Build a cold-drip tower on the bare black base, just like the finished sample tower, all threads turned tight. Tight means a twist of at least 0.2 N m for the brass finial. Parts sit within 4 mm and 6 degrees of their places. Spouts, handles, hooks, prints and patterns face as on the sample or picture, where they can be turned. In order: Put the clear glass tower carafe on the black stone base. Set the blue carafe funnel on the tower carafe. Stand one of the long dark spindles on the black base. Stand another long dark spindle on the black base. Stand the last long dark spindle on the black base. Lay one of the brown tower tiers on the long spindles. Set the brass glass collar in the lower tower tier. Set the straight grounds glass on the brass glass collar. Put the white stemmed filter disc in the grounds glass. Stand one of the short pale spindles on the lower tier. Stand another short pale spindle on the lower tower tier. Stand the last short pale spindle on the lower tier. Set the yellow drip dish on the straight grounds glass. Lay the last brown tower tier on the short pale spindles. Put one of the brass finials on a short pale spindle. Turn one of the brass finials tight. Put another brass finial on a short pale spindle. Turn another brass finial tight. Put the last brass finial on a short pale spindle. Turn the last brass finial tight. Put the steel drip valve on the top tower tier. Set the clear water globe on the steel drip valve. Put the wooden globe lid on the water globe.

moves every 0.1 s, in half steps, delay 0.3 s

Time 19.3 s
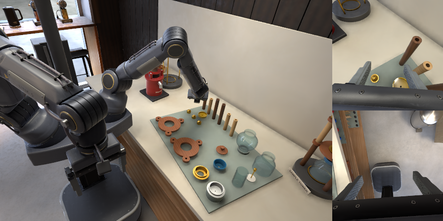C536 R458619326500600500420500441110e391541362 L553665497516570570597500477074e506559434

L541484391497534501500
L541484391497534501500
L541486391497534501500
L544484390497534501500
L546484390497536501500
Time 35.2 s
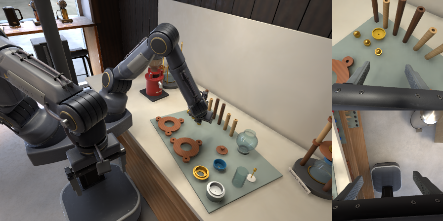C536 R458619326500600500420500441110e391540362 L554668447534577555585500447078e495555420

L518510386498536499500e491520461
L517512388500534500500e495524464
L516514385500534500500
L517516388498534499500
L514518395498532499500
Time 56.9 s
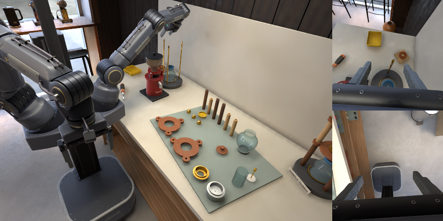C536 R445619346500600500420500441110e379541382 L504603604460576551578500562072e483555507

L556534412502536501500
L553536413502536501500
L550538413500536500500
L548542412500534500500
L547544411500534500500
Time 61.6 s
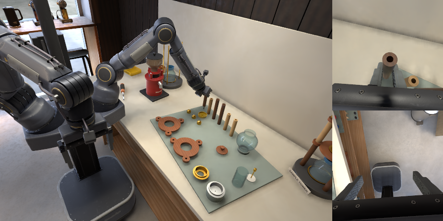C536 R446619346500600500420500441110e379541382 L568665514548572550572500430019e496559475

hold
hold
L459488490
L422482481
L405492475
L412510478
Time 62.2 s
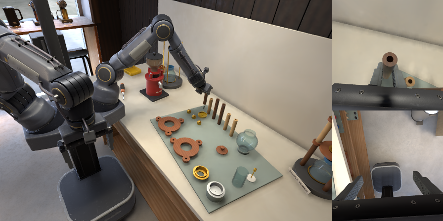C536 R446619346500600500420500441110e379541382 L568663514548572550572500431019e493556475

L443512485
L477504495
hold
hold
L497498501
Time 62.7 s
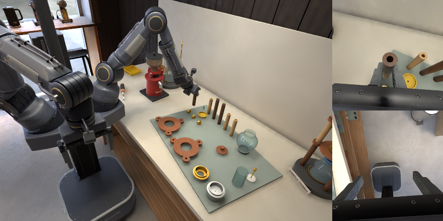C536 R446619346500600500420500441110e379541382 L549663509548572550572500430019e487550475

B502500500
B504500500
B507501500
B508501500
B509501500
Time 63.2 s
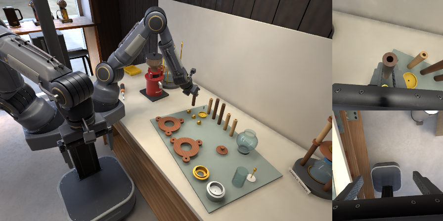C536 R446619345500600500420500441110e379541381 L549663509548572550572500431019e487550474

B508502499
L497498501
hold
hold
B495500500
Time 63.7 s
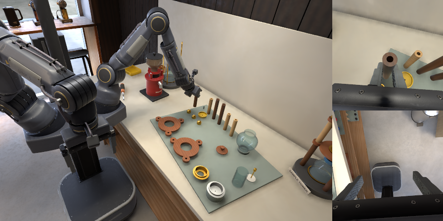C536 R448619342500600500420500440110e381541379 L552663506548572550572500431019e489550472

B489500500
B490500501
hold
hold
hold
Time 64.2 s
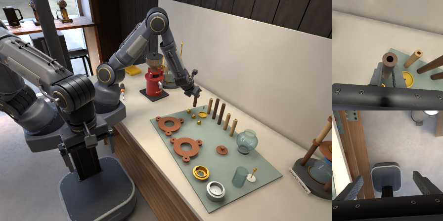C536 R446619344500600500419500441110e379541381 L550663507548572550572500430019e488550473

hold
hold
hold
hold
hold
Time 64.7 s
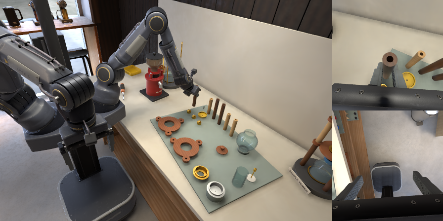C536 R446619345500600500420500441110e380541381 L550663508548572550572500431019e488550474

hold
hold
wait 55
L495460523500490500500
L493422548500478500500
L492408568500472500500
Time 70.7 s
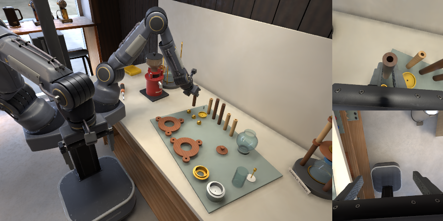C536 R446619345500600500420500441110e380541381 L550663508548572550572500431019e488550474

L492420580500472500500
L495430587500474500500
L495434589500474500500
L495436589500474500500
L496436592500474500500
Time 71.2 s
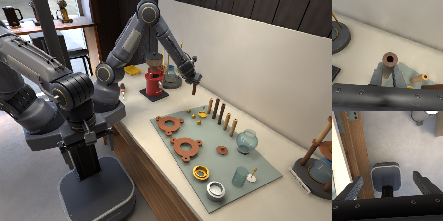C536 R446619345500600500420500441110e380541381 L549645523537572558584500446019e477542481

L493438590502474501500
L490438593503474499500
L486440593501474498500
L482440593500474500500
L476440589500474500500
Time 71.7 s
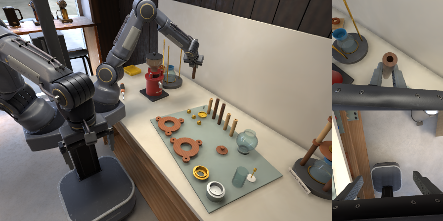C536 R446619345500600500420500440110e380541381 L548628547522572565595500468019e475542487

L471440591500474500500
L469440589501482498500
L468440588503492499500
L465440585
L465440585500500500500
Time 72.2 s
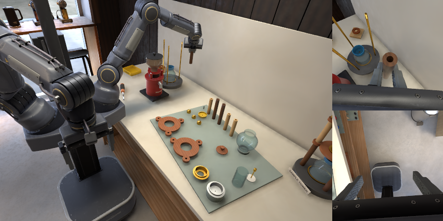C536 R446619345500600500420500440110e380541381 L543613572506573569600500491019e478544491

L466440587
L468442591
L472446593
L476454589
L485472557
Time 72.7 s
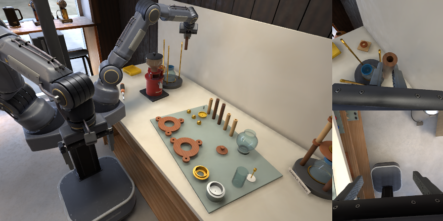C536 R446619345500600500420500440110e380541381 L535598595505572569600500493019e478547500

hold
hold
hold
hold
hold
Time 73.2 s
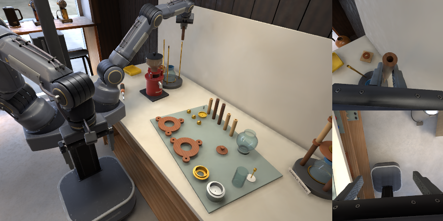C536 R446619345500600500420500440110e380541381 L532590610505572569600500493019e480553507

L494508498
L492520497
L494524498
L494522501
hold
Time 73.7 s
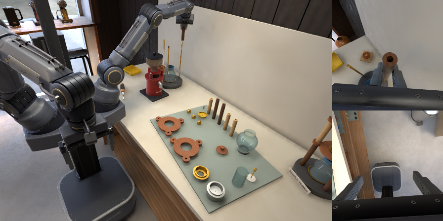C536 R446619345500600500420500440110e380541381 L531592609505572569600500493019e480552507

hold
hold
hold
L497518501
L497532501
L498526499
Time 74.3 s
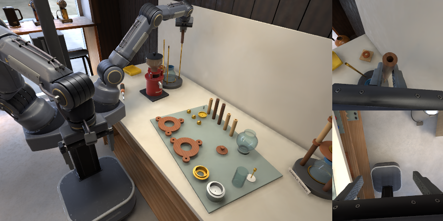C536 R446619345500600500420500440110e380541381 L531595609505572569600500493019e480552506

hold
L496498500
hold
hold
hold
L497526501e501504506
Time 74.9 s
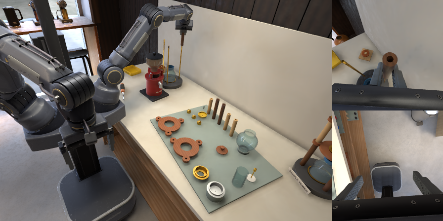C536 R446619345500600500420500440110e380541381 L531600609505572569600500493019e481552506

L497554501e506508506
L497570501e511512505
L497566501
L496566500
L496566500
L496564500
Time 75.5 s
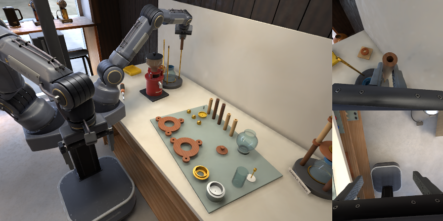C536 R446619345500600500420500440110e380541381 L531611609505572569600500493019e483554507

L497566501
L497564501
L496564500
L497564501
L497568501
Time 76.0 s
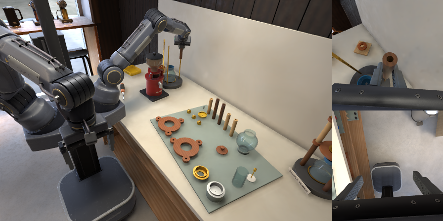C536 R446619345500600500420500440110e380541381 L531629609505572569600500493019e487560508

L497566501
L496566500
L496564500
L497566501
L497566501
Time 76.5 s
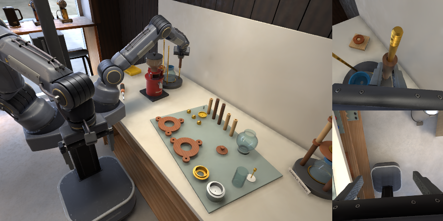C536 R446619345500600500420500440110e380541381 L531647609505572569600500493019e493568510

L497564501
L497552501
L496540500
L496520500
hold
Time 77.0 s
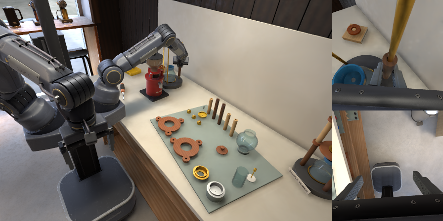C536 R446619345500600500420500441110e380541381 L531665609505572569600500493019e499579511

hold
L497512501
L497526501
L497538501
L497548501
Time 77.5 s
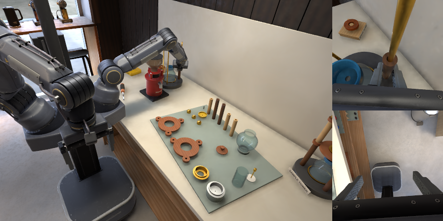C536 R446619344500600500420500440110e380541381 L531669609505572569600500493019e500581511

L497538498
L497528498
hold
hold
L497516498497498501513
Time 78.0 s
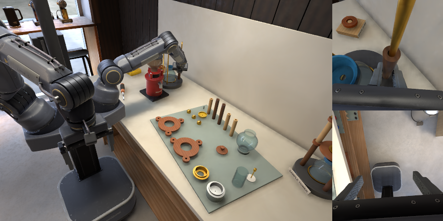C536 R446619345500600500420500440110e380541381 L531673609505571570600500493019e502585511

hold
L497516498497500501500
hold
hold
L499496502
L496482488
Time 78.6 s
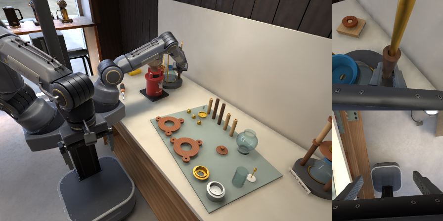C536 R446619345500600500420500441110e380541381 L531675609505572570600500493027e502586511

L495464466
L496458438
L496468412
L500482396e512462413
L504488389
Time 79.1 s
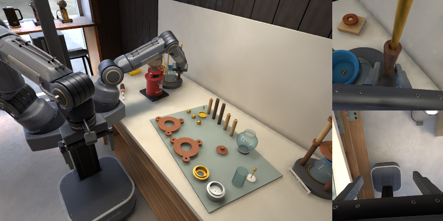C536 R446619345500600500420500441110e380541381 L531671604505572569600500493032e502580505

L508490394
L513492394
L518492393500500500506
L523492394500502500500
L526490396500508500500
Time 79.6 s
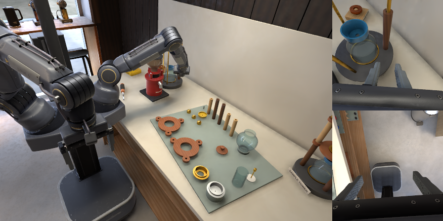C536 R446619345500600500420500440110e380541381 L532667577505572569600500493032e505572481

L533490393500516500500
L534490394500524500500
L535492397500526500500
L539492394500526500500
L542490396500526500500
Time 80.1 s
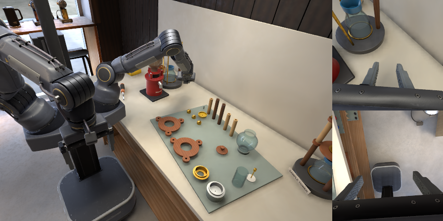C536 R446619345500600500420500440110e380541381 L540665548511572569599500484038e502569458

L544490400500526500500e472488451
L547490397500528500500
L548490398500528500500
L551490402500526500500
L553492401500526500500
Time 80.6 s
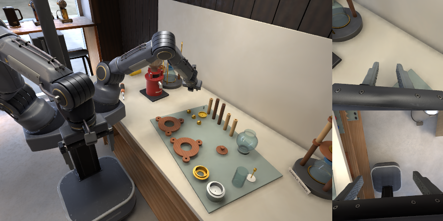C536 R446619345500600500420500441110e380541381 L551663521527572564592500461038e494566442

L554494399500526500500
L554496399500526500500
L557502403500528500500
L545504425498522499500
L521502463498510499500
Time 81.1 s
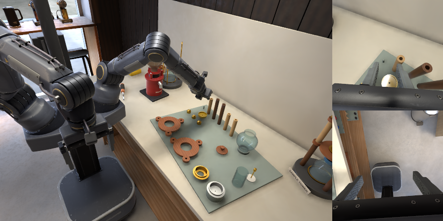C536 R446619345500600500420500440110e379541381 L565661494542572556580500440038e489566434

hold
hold
hold
L515528521
L534556540
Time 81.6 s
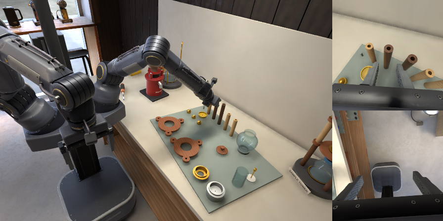C536 R446619345500600500420500440110e379541381 L573662481548572550572500431038e489568432

L534558543
L524540529
L510518514
L500504504500502500500
L497498501
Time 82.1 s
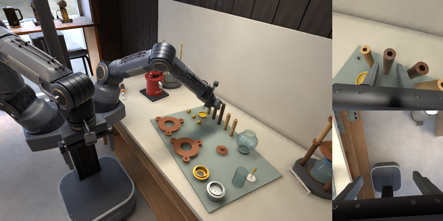C536 R447619345500600500420500440110e379541381 L579672488548572550572500431038e498578436

L497496501500500500462
hold
hold
hold
hold
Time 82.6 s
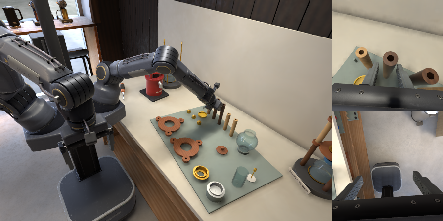C536 R446619345500600500420500441110e379541381 L580674489548572550572500431038e499578436

hold
L497496501
L497484501
L497472501
L497464501
L497464501
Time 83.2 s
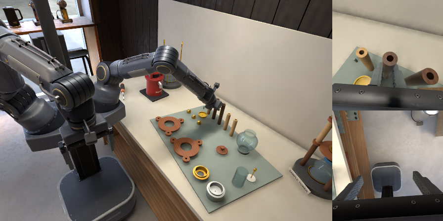C536 R446619345500600500420500440110e379541381 L580673489548572550572500431019e498577437

L497464501e490472515
L497466501
L498478499
L498492499
hold
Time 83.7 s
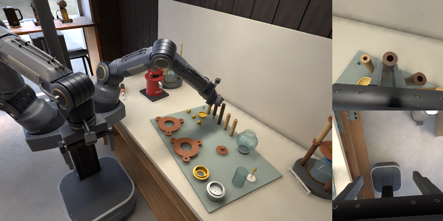C536 R446619345500600500420500441110e379541381 L580665489548572550572500431019e496570440

hold
L469462508500486500500
L439428518500470500500
L425414536500464500500
L430422555500464500500
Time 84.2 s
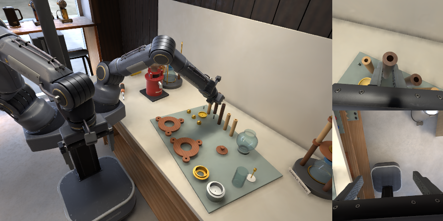C536 R447619345500600500420500441110e379541381 L580663489548572551573500431019e494568440

L434430570500464500500
L435432577500462500500
L434434579500462500500
L435436580500464500500
L437438584502464501500
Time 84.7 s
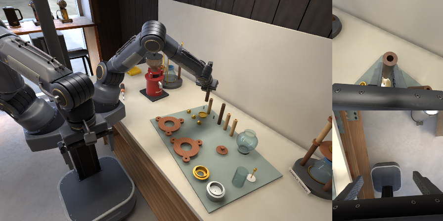C536 R446619345500600500420500440110e380541381 L562643502530572562590500457019e484554444

L439440585503464499500
L441444581501464498500
L440442583500464500500e495482542
L442444584500464500500e499486542
L440444587500464500500e503492540
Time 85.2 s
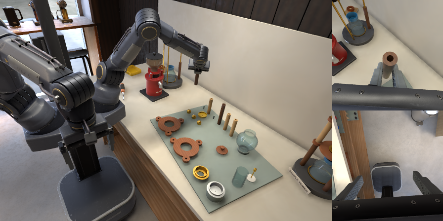C536 R446619345500600500420500440110e380541381 L547627523508572569599500489019e480547453

L441444586502464501500e507498538
L439444585502464501500
L440446583500464500500
L439446585500464500500
L443448582500466500500
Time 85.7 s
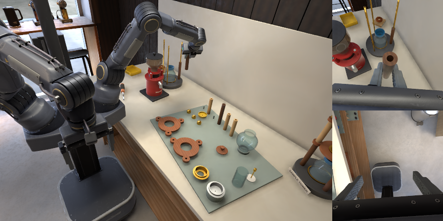C536 R446619345500600500420500440110e380541381 L532613545485572568598500521019e481545464

L444448581500466500500
L442446584501464498500
L443450582503464499500
L440454583502466501500
L442460580500468500500
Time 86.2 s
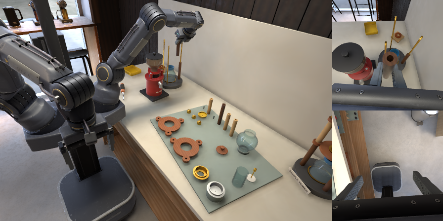C536 R446619345500600500420500440110e380541381 L517599568464572559585500552019e487549477

L461474551500480500500
L483490520500492500500
hold
hold
L497510501
